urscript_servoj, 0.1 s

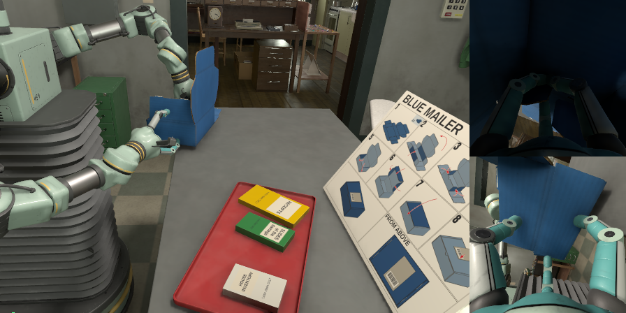R joints 47 60 -68 119 -10 16 -100, 461 -87 907, 36 93 1, -22 10 -97, 96, tips 0 -54 147, 47 27 147, -51 30 146. L joints 107 27 -113 103 -120 76 -93, 562 106 859, 35 -4 -94, -82 -50 -28, 1, tips 0 3 144, 4 -6 145, -7 -13 146. Torso joints 246. Base. Camera 582 -1014 1308, 9 88 -47, 100 -8 4
servoj([0.8214, 1.0489, -1.1878, 2.0771, -0.1696, 0.2845, -1.7523]) # right
rq_move(84) # right
set_thumb([0.000, -0.054, 0.147]) # right
set_index([0.047, 0.027, 0.147]) # right
set_middle([-0.051, 0.030, 0.146]) # right
servoj([1.8701, 0.4744, -1.9746, 1.8044, -2.0944, 1.3321, -1.6237]) # left
rq_move(254) # left
set_thumb([0.000, 0.003, 0.144]) # left
set_index([0.004, -0.006, 0.145]) # left
set_middle([-0.007, -0.013, 0.146]) # left
set_torso([0.246])
set_base([0.000, 0.000, 0.0000])

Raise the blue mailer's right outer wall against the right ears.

servoj([0.8514, 1.0351, -1.1859, 1.9815, -0.2217, 0.4092, -1.7957]) # right
rq_move(118) # right
set_index([0.046, 0.027, 0.147]) # right
set_middle([-0.025, 0.017, 0.145]) # right
servoj([1.8427, 0.4631, -1.9830, 1.7869, -2.0772, 1.3271, -1.6338]) # left
rq_move(212) # left
set_thumb([0.000, -0.014, 0.131]) # left
set_index([-0.020, 0.012, 0.124]) # left
set_middle([0.021, 0.012, 0.124]) # left
set_base([0.000, 0.000, -0.0001])
